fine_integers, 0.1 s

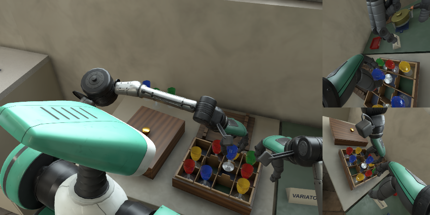R 434 -324 244, 0 0 -100, 73 68 0, 53, tips 15 13 124, 24 80 125, 7 81 125, -10 41 66, -21 39 59. L 504 -207 174, 0 0 -100, -77 63 0, 31, tips 15 -22 124, 24 -67 126, 7 -69 125, -10 -43 56, -22 -42 51. Base. Camera -97 -338 880, 62 41 -66, 53 -85 -4
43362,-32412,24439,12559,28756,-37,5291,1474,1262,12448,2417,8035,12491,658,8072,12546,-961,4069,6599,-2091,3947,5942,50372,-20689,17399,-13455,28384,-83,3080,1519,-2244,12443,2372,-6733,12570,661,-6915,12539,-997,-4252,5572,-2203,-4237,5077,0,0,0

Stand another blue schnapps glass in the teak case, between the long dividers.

43377,-32421,24432,12556,28755,-38,5272,1481,1272,12450,2415,8051,12493,662,8077,12548,-963,4069,6599,-2068,3949,5956,50357,-20697,16343,-13458,28382,-80,1587,1613,-3621,12148,2280,-6114,12394,633,-6294,12345,-1009,-4272,5560,-2168,-4238,5064,4,10,4
